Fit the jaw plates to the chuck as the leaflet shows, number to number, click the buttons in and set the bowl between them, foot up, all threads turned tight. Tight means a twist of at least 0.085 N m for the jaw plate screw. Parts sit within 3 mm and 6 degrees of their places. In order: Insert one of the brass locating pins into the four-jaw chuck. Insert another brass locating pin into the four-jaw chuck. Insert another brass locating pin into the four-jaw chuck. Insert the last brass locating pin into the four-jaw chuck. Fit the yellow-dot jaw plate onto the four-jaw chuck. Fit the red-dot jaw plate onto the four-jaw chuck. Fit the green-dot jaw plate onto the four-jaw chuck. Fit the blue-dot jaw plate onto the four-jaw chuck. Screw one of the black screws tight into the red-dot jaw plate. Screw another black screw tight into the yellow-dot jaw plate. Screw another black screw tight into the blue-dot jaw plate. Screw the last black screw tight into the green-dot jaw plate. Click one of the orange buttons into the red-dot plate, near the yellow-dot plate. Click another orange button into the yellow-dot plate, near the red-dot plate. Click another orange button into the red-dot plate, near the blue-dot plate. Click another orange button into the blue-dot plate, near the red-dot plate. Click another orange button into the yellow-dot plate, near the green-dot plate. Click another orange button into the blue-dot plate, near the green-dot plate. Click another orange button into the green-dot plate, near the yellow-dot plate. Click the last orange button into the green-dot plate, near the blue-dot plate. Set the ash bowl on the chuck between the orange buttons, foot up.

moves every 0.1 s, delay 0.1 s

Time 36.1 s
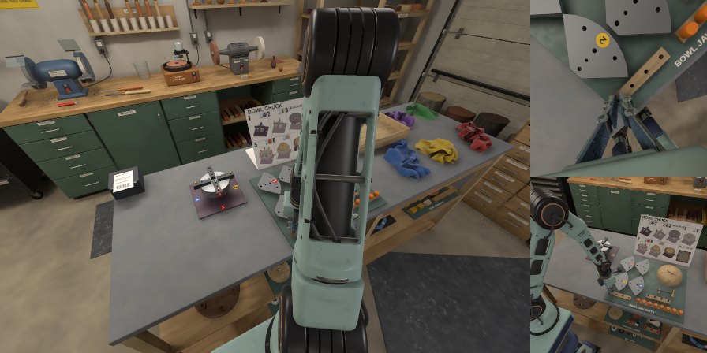C543 R525669360501600509600500490007e520517319

hold
R500488500
R498475501
R488465509500498500500
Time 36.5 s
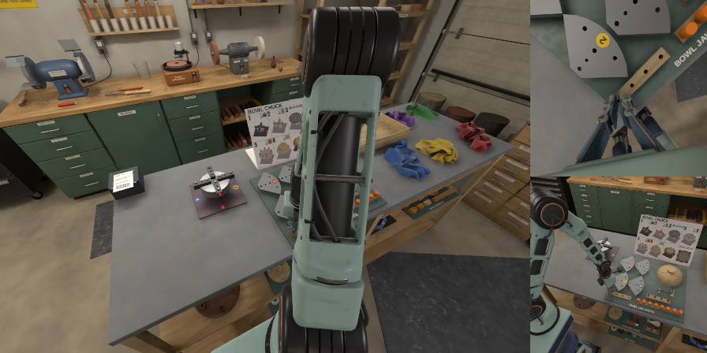C543 R525667360501600509600500490006e520516317

R475460520500497499500
R462464529499496499500
R454470536500494500500e486500499
R451480539500493500500
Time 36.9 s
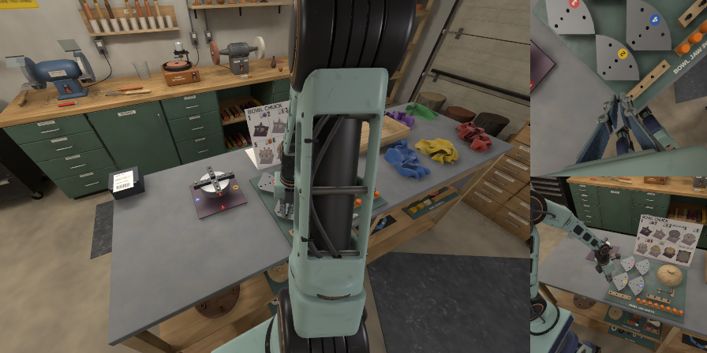C543 R515651368501600509600500494006e514511308

R449485540500494501500
R447488540500494501500
R447489541501494501500
R448490541501493500500
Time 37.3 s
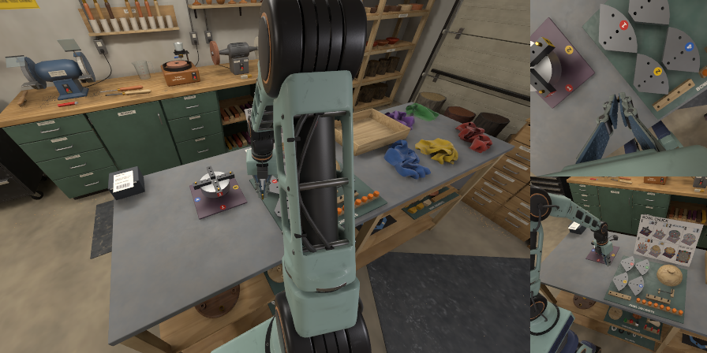C543 R493644385500600508600500504006e507515315

R449492541501493500500
R447494541501494501500
R447497541501494501500
R447497542501493501500
